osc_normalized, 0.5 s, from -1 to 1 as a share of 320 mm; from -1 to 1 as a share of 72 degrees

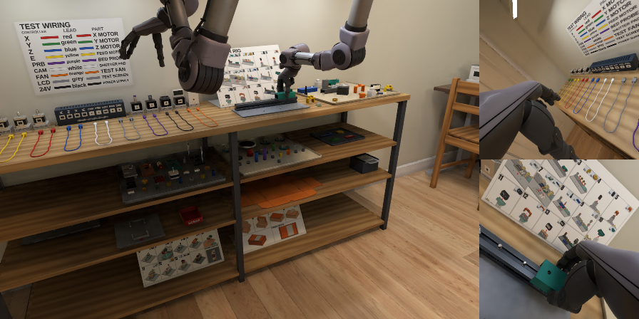R 554 -363 907, 0 0 -100, 97 -26 0, 35, tips 15 22 124, 23 71 126, 5 71 125, -12 42 56, -28 39 51. L 472 334 1141, 12 23 -97, -62 -74 -25, 96, tips 15 12 123, 26 -105 124, 5 -106 125, -16 -106 122, -40 -102 103. Base. Camera -585 714 1236, 75 -53 -39, -59 -81 -5

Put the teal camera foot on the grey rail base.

[0.000, 0.003, -0.024, 0.000, 0.000, 0.000, 0.59, 0.000, 0.000, 0.000, 0.000, 0.000, 0.000, 0.000, 0.000, 0.000, 0.000, 0.000, 0.000, 0.000, 0.000, 0.000, 0.000, 0.000, 0.000, 0.000, 0.000, 0.000, -1.00, 0.000, 0.000, 0.000, 0.000, 0.000, 0.000, 0.000, 0.000, 0.000, 0.000, 0.000, 0.000, 0.000, 0.000, 0.000, 0.000, 0.000, 0.000]
